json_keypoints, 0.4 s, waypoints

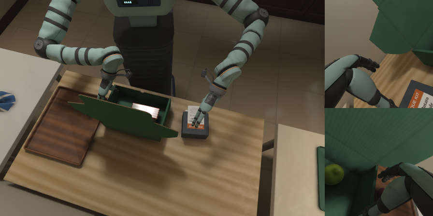R 432 -149 136, 1 1 -100, 79 -62 0, 77, tips 13 -6 105, 18 84 105, 3 84 105. L 555 240 194, 22 -14 -97, -82 51 -26, 81, tips 13 10 103, 20 -89 104, 5 -89 105. Base. Camera 818 98 903, -39 -1 -92, 2 100 -2
{"right": {"points": [431.1, -149.6, 256.4, 393.4, -118.4, 136.5, 470.0, -178.6, 136.4], "thumb": [13.0, -5.7, 104.6], "index": [17.6, 84.4, 105.5], "middle": [3.0, 84.3, 105.3]}, "left": {"points": [529.0, 256.7, 310.0, 514.0, 265.5, 181.0, 596.5, 214.3, 207.2], "thumb": [12.7, 10.4, 103.3], "index": [19.9, -88.9, 104.3], "middle": [5.3, -89.5, 105.3]}, "base": [0.0, 0.0, 0.000]}

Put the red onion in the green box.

{"right": {"points": [452.3, -285.9, 221.4, 425.6, -245.4, 101.4, 478.8, -326.9, 101.5], "thumb": [13.0, -5.6, 104.6], "middle": [3.0, 84.5, 105.3]}, "left": {"points": [529.1, 255.9, 310.2, 514.1, 264.9, 181.3, 596.6, 213.6, 207.3], "thumb": [12.7, 10.3, 103.3], "index": [20.0, -89.0, 104.3], "middle": [4.9, -89.5, 105.3]}, "base": [0.0, 0.1, 0.000]}
